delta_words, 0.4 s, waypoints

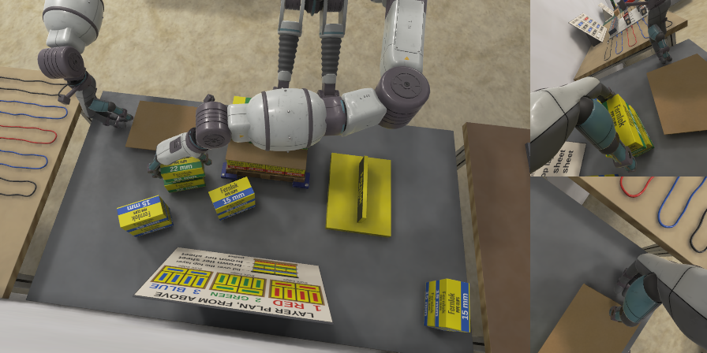R -457 980 601, 74 66 -9, -66 75 8, 32, tips 22 31 153, 30 82 154, 6 84 154. L -232 910 405, -1 100 0, 98 1 20, 119, tips 21 15 151, 30 -134 152, 6 -124 155. Camera 1037, 1 93 38, 100 -1 0

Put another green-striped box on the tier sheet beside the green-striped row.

R right 1 away 1 tipaway 0 open 2t499500500i500503500m500502500 L right 108 up 89 away 20 cw 11 close 10t501465506i499523506m500509501
